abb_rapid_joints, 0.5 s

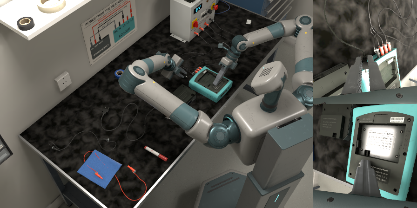R joints 107 39 -105 122 -68 50 -128, 477 -28 71, -8 51 -85, 38 -78 -50, 0. L joints 129 38 -139 112 -44 28 54, 603 114 89, 17 -57 -80, 24 -77 60, 14. Torso joints 636. Base. Camera -601 790 1501, 59 -24 -77, -42 -91 -3
T_ROB_R: MoveAbsJ [107.1,38.9,-104.8,122.2,-68.5,50.4,-128.3], vmax, fine, tool0;
T_ROB_R: g_MoveTo 0.0;
T_ROB_L: MoveAbsJ [128.9,38.3,-138.7,111.9,-43.7,27.6,54.0], vmax, fine, tool0;
T_ROB_L: g_MoveTo 13.9;
Set_torso [636.3];
Set_base [0.0,0.0,0.0];

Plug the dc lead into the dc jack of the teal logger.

T_ROB_R: MoveAbsJ [106.6,38.4,-105.5,122.3,-69.7,49.8,-127.7], vmax, fine, tool0;
T_ROB_L: MoveAbsJ [133.7,35.3,-147.1,120.2,-63.8,12.0,84.7], vmax, fine, tool0;
T_ROB_L: g_MoveTo 0.0;
Set_torso [635.1];
Set_base [-0.1,0.1,0.0];
